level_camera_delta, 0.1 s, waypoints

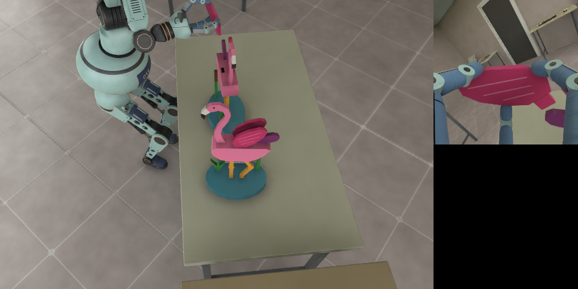R -30 767 1038, 89 -9 44, 28 88 -39, 71, tips 0 -40 146, 37 22 146, -41 24 146. Base. Camera 1201, -1 84 54, 100 1 0

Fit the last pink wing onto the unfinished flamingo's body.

R520532429519526513486t499509498i482496496m522490495 B500500500
